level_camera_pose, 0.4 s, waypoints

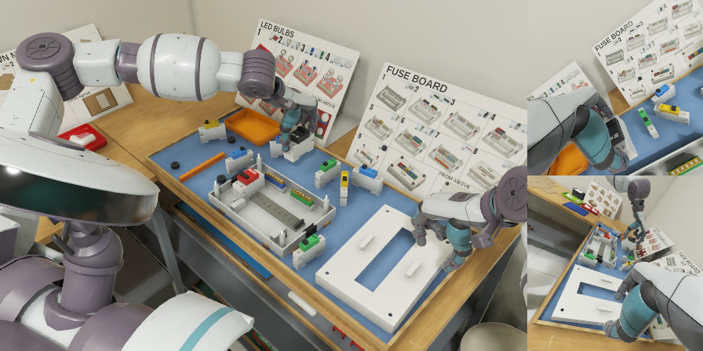R 288 663 536, -1 100 -1, -47 0 88, 30, tips 21 23 153, 22 93 155, 9 54 92. L 55 675 941, -1 100 1, -72 0 -70, 51, tips 22 -9 153, 21 -105 155, 9 -56 78. Camera 824, -4 65 76, 100 6 0
R572666384499600499453500588030t500500500i500500500m500500500 L514669485499600501428500430051t500500500i500500500m500500500

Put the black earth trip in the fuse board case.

R572666384500600499453500588029 L508669481500600501401500485036t501474498i503526498
